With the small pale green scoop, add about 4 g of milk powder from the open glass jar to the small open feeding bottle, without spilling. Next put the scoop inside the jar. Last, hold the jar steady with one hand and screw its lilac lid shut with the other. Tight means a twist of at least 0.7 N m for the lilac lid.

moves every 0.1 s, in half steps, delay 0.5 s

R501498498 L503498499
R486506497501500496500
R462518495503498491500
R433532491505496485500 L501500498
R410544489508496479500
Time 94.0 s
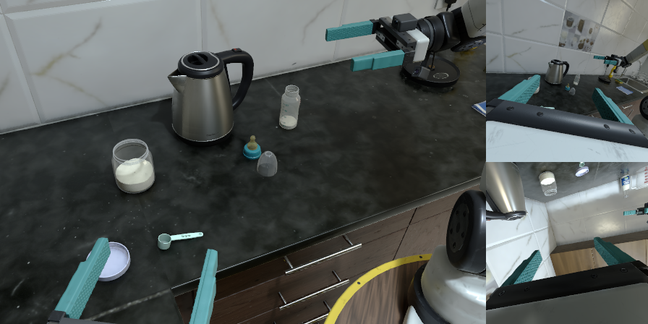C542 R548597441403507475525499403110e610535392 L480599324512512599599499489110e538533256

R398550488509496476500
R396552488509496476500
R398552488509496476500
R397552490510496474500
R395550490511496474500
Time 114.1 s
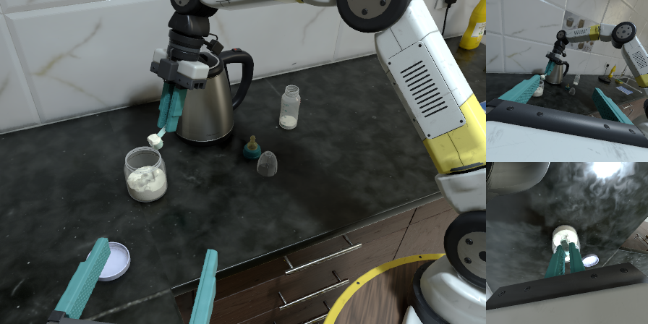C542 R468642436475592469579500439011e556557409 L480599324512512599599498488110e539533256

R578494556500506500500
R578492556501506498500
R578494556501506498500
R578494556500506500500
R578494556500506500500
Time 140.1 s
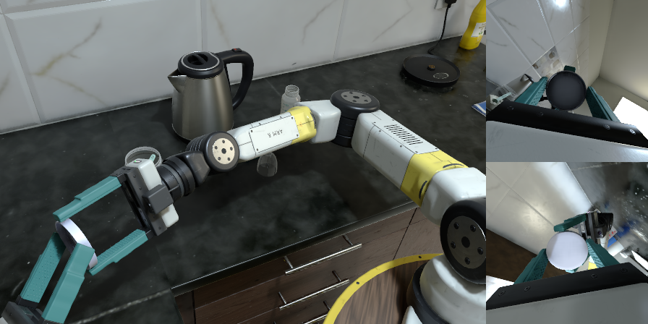C542 R445624343433500426537587466080e564638441 L445622345534451580564450442095e479599253

R531498532e535520509
R537504562513498492500e551488518
R531516590533494478500e545430523 L504498501
R516524608553492466500e522378515 L503506514498498506506
R505528615564490459500e491350497 L505518538493498514500
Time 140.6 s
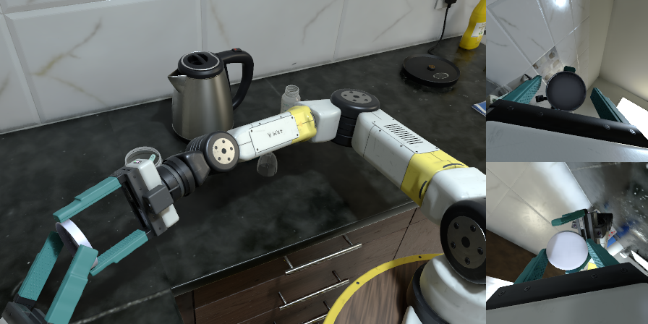C542 R446624344433500426537587466080e565638441 L445623345534451580564450442104e479599253

R499528619569490457500e466344477 L506534566484496526500
R499526621570490455500e445354459 L507548592478494537500
R500524623571492456500 L507554605475494544500
R502522624573490458500 L505556608475494546500
R502518622571484458500 L505556608474494544500
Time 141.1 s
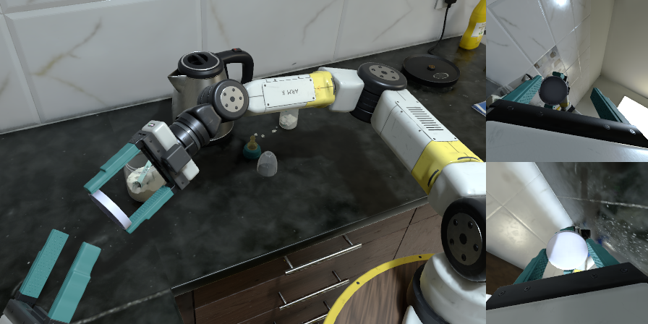C542 R451630369441540430557582499080e574616445 L446625349535454582567452444104e478599256

R504514618566472458500 L504556606474494544500
R506508602558468464500 L504556606473492545500
R504502576544474471500 L502556605473492545500
R504500546528484482500 L503548592477494541500
R504500518513492492500 L502536571483494530500
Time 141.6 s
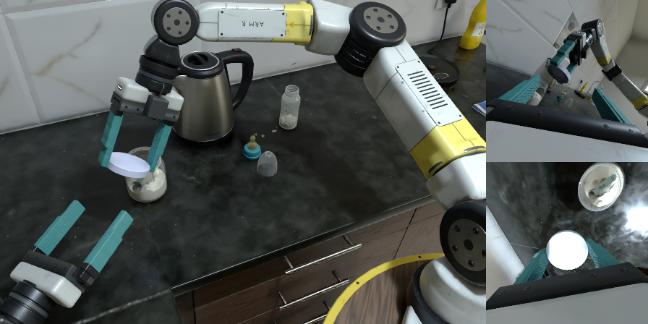C542 R451637403475592469579538549079e556586431 L447640377542489590585471457110e477596274

L501522543489496519500
L501508515495498509500
hold
R501498498
hold
